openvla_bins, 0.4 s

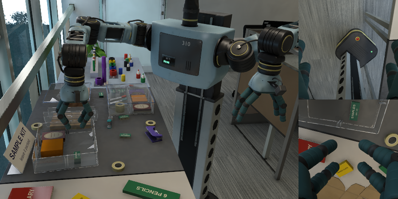R -240 73 916, -10 91 39, 91 -7 40, 28, tips 19 -22 131, 19 22 131, -19 22 131, -19 -21 131. L 325 45 847, -4 91 42, -100 0 -9, 112, tips 19 66 131, 19 -66 131, -19 -66 131, -19 66 131. Base. Camera 1451, 4 -91 -42

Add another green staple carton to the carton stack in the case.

129 128 127 128 128 128 64 128 128 128 128 128 128 128 128 128 128 128 128 129 129 128 128 128 128 255 128 128 128 128 128 128 128 128 128 128 128 128 131 118 137
